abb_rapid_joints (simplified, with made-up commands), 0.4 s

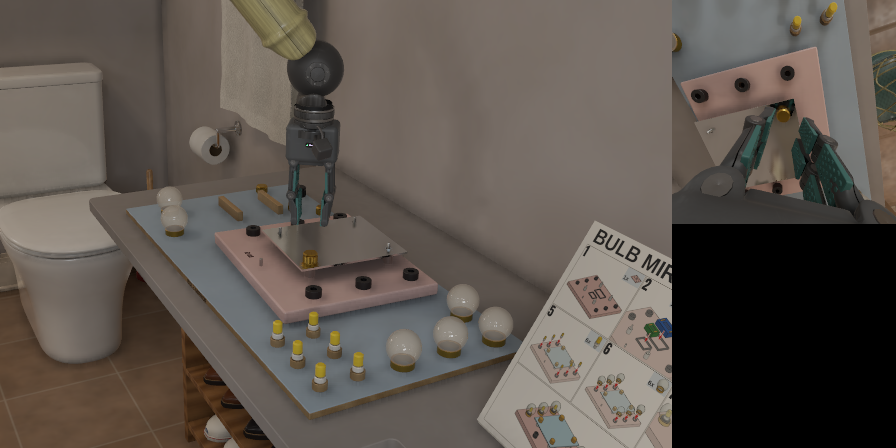R joints 144 -4 -21 110 24 -39 101, 685 -376 155, 0 0 -100, -71 71 0, 34. Torso joints 569. Camera -125 -1363 652, 61 70 -38, 76 -65 4
MoveAbsJ [143.9,-3.7,-21.0,109.7,23.8,-39.5,100.8], v10, fine, tool0;
g_MoveTo 34.2;
Set_torso [568.5];

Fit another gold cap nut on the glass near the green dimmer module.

MoveAbsJ [145.3,-1.7,-19.4,109.7,19.3,-39.3,92.4], v20, fine, tool0;
